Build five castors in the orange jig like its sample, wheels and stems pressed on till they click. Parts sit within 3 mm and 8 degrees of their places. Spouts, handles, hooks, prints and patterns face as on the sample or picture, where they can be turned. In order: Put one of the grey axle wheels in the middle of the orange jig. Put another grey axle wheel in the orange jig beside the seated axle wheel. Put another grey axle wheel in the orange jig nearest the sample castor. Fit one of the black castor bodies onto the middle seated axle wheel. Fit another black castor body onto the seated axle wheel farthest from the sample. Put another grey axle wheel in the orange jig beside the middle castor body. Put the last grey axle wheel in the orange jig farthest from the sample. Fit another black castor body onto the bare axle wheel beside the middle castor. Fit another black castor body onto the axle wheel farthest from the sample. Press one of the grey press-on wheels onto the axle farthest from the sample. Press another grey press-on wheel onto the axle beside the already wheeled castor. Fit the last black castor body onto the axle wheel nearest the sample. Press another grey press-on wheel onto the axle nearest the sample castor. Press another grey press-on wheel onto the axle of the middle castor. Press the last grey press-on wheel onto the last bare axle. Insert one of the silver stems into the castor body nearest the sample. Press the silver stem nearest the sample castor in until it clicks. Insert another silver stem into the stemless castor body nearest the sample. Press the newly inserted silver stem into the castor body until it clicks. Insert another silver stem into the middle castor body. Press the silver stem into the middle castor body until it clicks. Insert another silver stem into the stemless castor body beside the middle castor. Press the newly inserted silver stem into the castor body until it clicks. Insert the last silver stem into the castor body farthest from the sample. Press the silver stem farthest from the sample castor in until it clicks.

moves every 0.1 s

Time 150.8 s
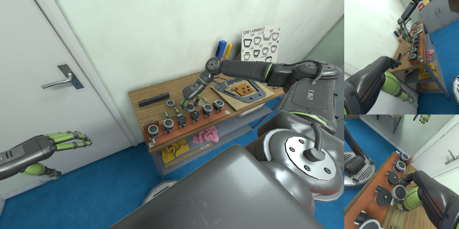C552 R526613355499600500409500460042t515519624i524575625m506576625r490542556l478542551e601550320 L423588279519595524440531426096t515512623i521394624m504394625r487393622l472396602e377554179 E470552

R522505489500506499500
R510504494
R503501498
hold
hold
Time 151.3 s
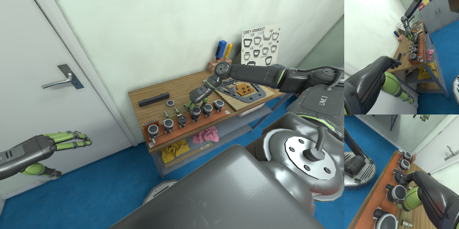C552 R532615352500600500406500465042t515519624i524575625m506576625r490543556l478542551e606550314 L423587279519595524440531426096t515512623i521394624m504394625r487393622l472396602e377554179 E470552

hold
hold
R499499499
hold
R499499500
hold
